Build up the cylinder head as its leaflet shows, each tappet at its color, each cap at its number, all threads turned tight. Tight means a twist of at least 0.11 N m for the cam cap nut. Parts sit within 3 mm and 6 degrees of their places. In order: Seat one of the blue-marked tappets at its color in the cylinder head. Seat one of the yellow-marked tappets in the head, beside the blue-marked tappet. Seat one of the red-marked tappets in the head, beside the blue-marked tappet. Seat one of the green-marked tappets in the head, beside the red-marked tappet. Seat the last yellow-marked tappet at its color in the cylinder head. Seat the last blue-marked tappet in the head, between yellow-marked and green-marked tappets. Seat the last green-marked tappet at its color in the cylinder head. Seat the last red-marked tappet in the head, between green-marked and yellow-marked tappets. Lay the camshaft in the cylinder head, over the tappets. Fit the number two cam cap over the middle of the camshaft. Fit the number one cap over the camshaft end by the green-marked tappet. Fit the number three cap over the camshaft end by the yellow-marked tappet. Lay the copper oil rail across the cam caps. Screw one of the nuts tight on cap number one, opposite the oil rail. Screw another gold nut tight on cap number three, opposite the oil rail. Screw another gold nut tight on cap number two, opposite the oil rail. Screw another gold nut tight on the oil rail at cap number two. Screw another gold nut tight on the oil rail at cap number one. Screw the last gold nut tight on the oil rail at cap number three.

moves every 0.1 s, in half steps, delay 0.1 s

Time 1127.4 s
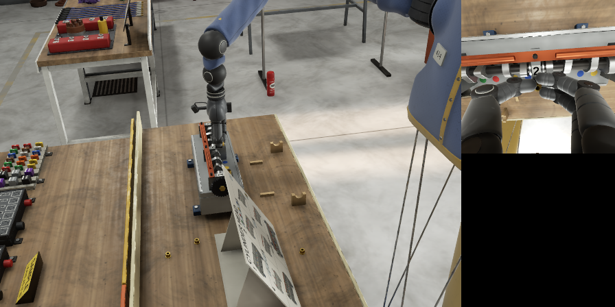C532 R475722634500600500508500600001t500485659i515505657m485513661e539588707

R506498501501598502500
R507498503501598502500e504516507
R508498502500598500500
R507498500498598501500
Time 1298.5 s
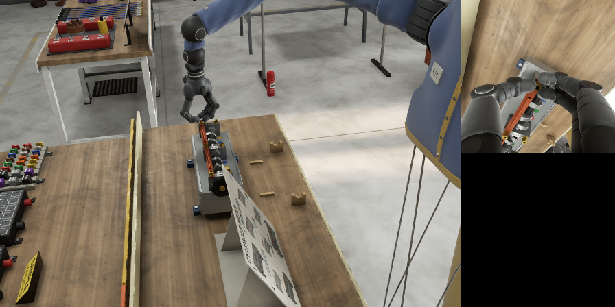C532 R456722677500600500588500548003t500485659i515509659m485513660e550594716

R511498498500596500500e503518505
R511498498500594500500t500507496i500498499m500493497e501514502
R509498496500594500500e501516502
R508498495500594500500e499518503
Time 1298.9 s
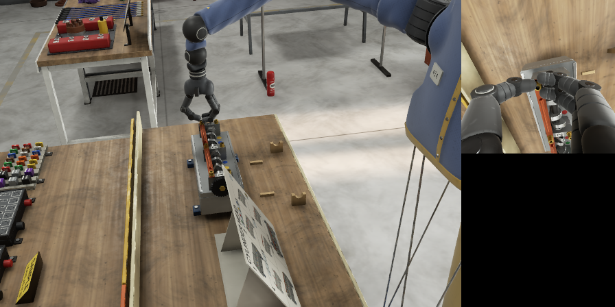C532 R457722677500600500597500478002t500485659i515507658m485513660e552598718

R507498493500594500500e498518501
R507498493500594500500t500508495i500498499m500491496e497516499
R506498491500594500500e497516499
R505498490500594500500e494514499
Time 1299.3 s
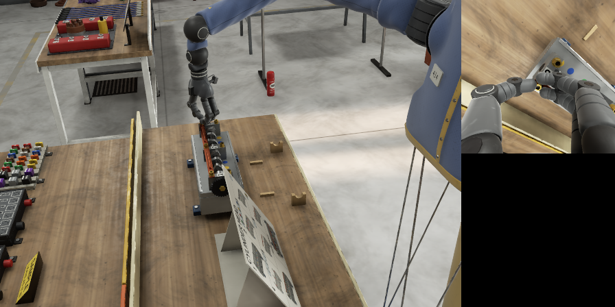C532 R458722677500600500560500420001t500486659i515505657m485514661e553601719

R505498490500594500500e494514499
R502498489500594500500e493514497
R501498490500594500500e493516497
R499498491500594500500e493516497
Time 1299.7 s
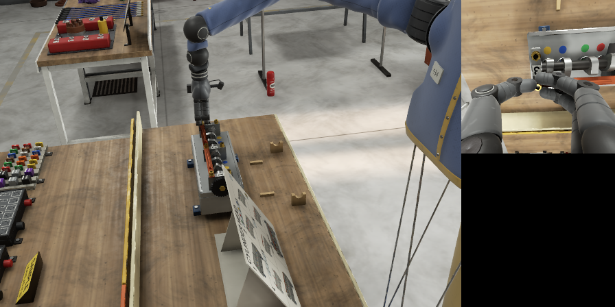C532 R459722675500600500493500400001t500486659i515504657m485514661e553603720

R499498491500594500500e492514495
R497498492500594500500e494512494
R496498493498594501500e494512494
R494496494498594501500e492514495
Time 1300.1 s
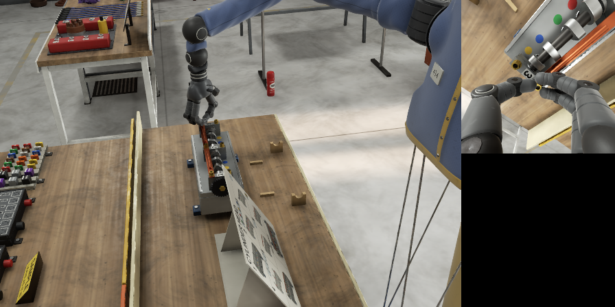C532 R458722674500600500429500429001t500486659i515504657m485514661e552605719

R494498494500596500500e491512494
R493498497500598500500e491512494
R493498497501598502500
R493498500501598502500
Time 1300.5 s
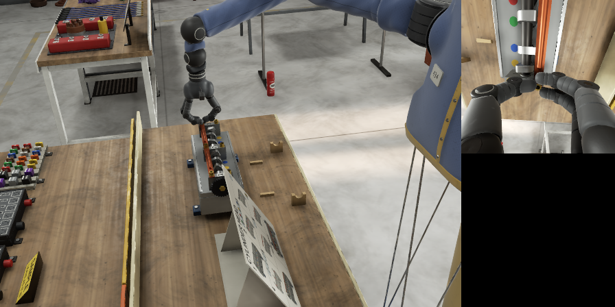C532 R457722673500600500400500494001t500485659i515504657m485513661e551608719

R494498502498598501500e495512496
R494498502498596501500
R497498502500568500500
R500498500500530500500
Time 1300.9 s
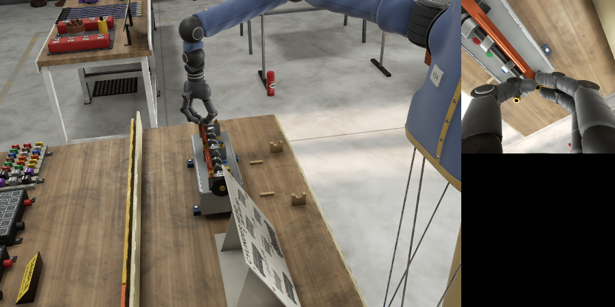C532 R455722674500600500420500560001t500485659i515504657m485513661e551610719

hold
hold
R501498497501478502500t500506497m500494497e494484494
R502498496501452502500t500501499m500499499
